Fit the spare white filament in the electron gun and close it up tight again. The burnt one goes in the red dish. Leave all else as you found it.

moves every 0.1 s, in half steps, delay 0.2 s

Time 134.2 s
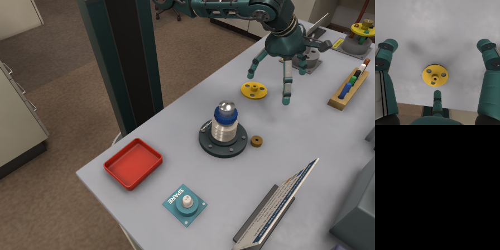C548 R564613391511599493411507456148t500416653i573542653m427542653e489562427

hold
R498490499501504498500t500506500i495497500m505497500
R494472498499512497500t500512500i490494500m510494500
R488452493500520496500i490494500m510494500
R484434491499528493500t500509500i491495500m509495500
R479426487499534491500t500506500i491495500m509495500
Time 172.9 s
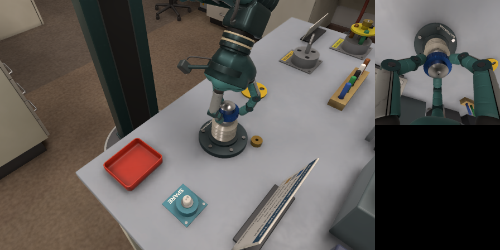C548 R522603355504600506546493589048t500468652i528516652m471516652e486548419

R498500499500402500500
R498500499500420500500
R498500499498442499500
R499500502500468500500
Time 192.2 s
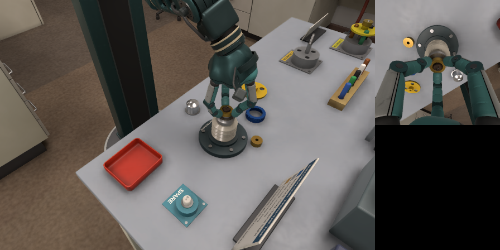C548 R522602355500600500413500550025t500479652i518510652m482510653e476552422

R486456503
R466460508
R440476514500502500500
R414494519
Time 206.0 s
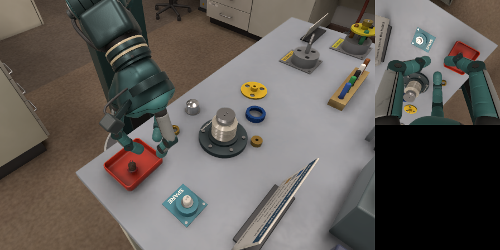C548 R485589320502599487429511570030t500477653i520512652m480512653e463544404

R543460464510492502500
R530470475508494501500
R515486489
hold
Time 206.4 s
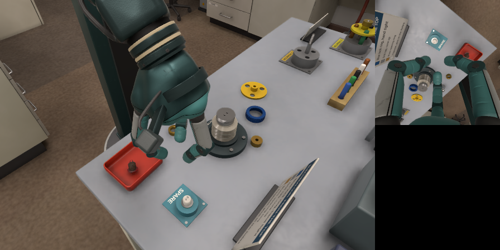C548 R496578310501600498425502566030t500477653i520512652m480512653e470526388

hold
hold
hold
hold
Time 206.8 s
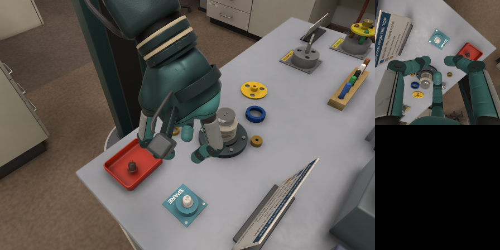C548 R498577309501600500424500565030t500477653i520512652m480512653e471522385

R501502498
hold
R498500499
hold
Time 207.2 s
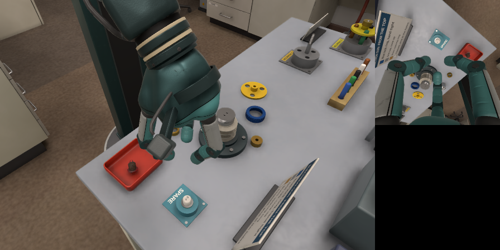C548 R498577308501600500424501565030t500477653i520512652m480512653e471521385

hold
hold
R502508501
R502520501e502518501
R500536500e500536500
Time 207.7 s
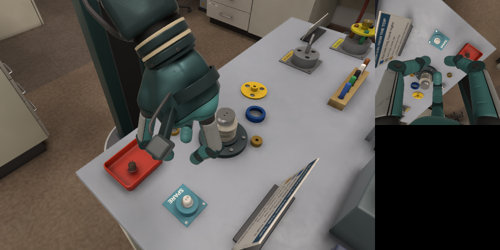C548 R498577308501600500424501565030t500477653i520512652m480512653e471521385

R500548500e500548500
R501556498e500546500
R500554500e500546500
R500548500e500546500
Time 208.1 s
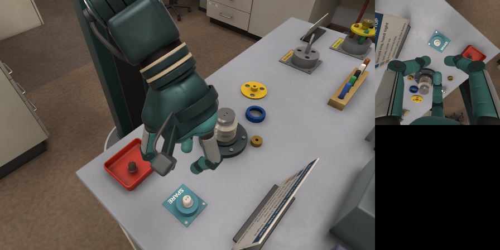C548 R498587308501600500424501565030t500477653i520512652m480512653e471530385

R500542500e500546500
R500542500e500546500
R500544500e500546500
R500546500e500546500
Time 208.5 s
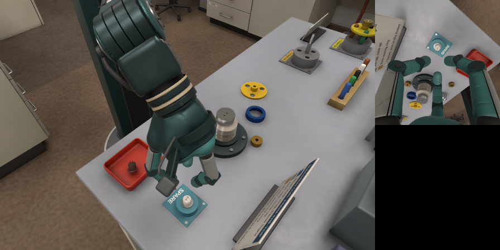C548 R498597308501600500424501565030t500477653i520512652m480512653e471539385

R500548500e500546500
R500546500e500546500
R500538500e500546500
R500524500e500540500
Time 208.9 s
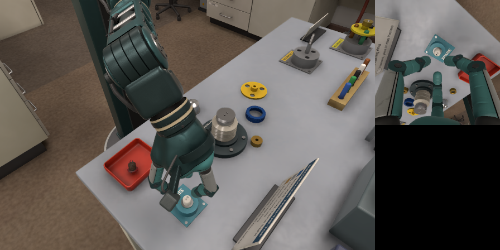C548 R498606308501600500424501565030t500477653i520512652m480512653e471549385

hold
hold
hold
hold
